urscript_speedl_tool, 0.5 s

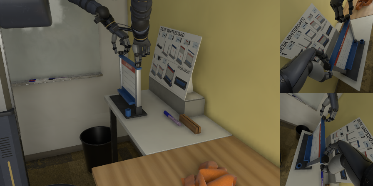R -10 307 1165, 0 100 0, 5 0 100, 36, tips 15 21 125, 23 72 125, 7 72 125, -10 40 65, -22 39 59. L -105 307 1406, -1 100 0, -95 -1 32, 35, tips 15 -22 125, 24 -71 125, 6 -72 125, -10 -40 65, -22 -39 59. Camera 571, 0 36 93, 100 0 0

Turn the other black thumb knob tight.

speedl(in_tool([-0.003, 0.001, 0.000, 0.00, -0.01, -0.97]), a=5) # right
rq_move(160) # right
set_thumb([0.000, 0.000, 0.000]) # right
set_index([0.000, 0.000, 0.000]) # right
set_middle([0.000, 0.000, 0.000]) # right
set_ring([0.000, 0.000, 0.000]) # right
set_little([0.000, 0.000, 0.000]) # right
speedl(in_tool([0.000, -0.001, -0.001, 0.01, -0.01, -0.99]), a=5) # left
rq_move(163) # left
set_thumb([0.000, 0.000, 0.000]) # left
set_index([0.000, 0.000, 0.000]) # left
set_middle([0.000, 0.000, 0.000]) # left
set_ring([0.000, 0.000, 0.000]) # left
set_little([0.000, 0.000, 0.000]) # left
